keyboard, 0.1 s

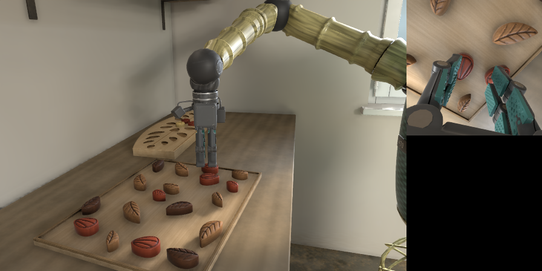R 2 286 763, 0 100 1, 3 -1 100, 48. Base. Camera 362, -1 29 96, 100 2 0

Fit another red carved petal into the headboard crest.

> d1 f4 s6
